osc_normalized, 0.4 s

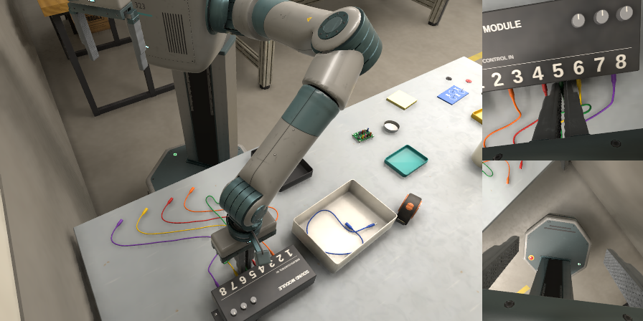R 361 7 331, 0 0 -100, 0 -100 0, 128. L 635 424 29, 0 -1 -100, 76 -65 0, 5. Camera 973 540 793, -63 -22 -74, -32 95 -1

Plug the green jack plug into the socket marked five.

[0.000, 0.000, 0.000, 0.000, 0.000, 0.000, -1.00, 0.022, 0.031, -0.004, 0.000, 0.000, 0.000, 0.99]
